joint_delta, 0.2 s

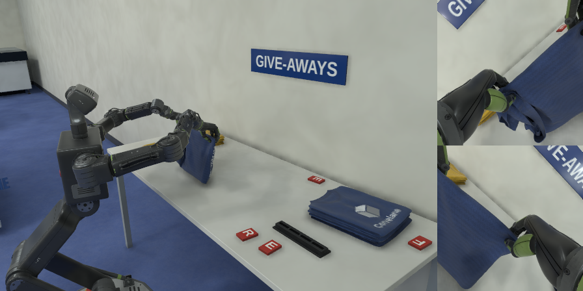R joints 99 5 -84 69 60 -59 46, 628 111 232, 24 12 -96, 87 42 27, 0, tips 20 48 120, 23 63 126, 5 61 125, -13 56 122, -28 56 110. L joints 93 67 -76 107 59 -69 49, 559 333 229, 26 1 -97, -96 -10 -26, 1, tips 18 -46 121, 20 -64 126, 5 -60 126, -13 -54 122, -28 -55 109. Torso joints 338. Base. Camera 112 -1547 828, 30 89 -34, 94 -33 -3

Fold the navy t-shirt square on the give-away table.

R509496509490510492489500t502530481i497472487m500487494r501499499l500500500 L511496508493511487490499t503467477i499530487m500514493r500501500l500500500 B500500500
